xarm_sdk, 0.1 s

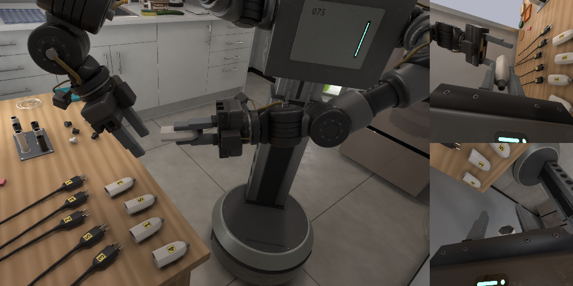R 556 -428 237, -13 50 -86, -98 -21 2, 56. L 540 -348 259, 20 -97 -14, -6 13 -99, 23. Camera 971 -254 558, -81 -5 -58, -13 99 10
right.set_servo_cartesian([555.7, -427.6, 237.3, 178.4, 30.7, -78.9])
right.set_gripper_position(434)
left.set_servo_cartesian([539.5, -348.2, 259.2, -98.2, -1.6, -167.9])
left.set_gripper_position(181)

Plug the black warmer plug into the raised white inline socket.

right.set_servo_cartesian([561.1, -444.7, 229.3, 179.8, 28.0, -75.2])
right.set_gripper_position(388)
left.set_servo_cartesian([539.7, -348.6, 258.9, -98.2, -13.1, -166.4])
left.set_gripper_position(0)
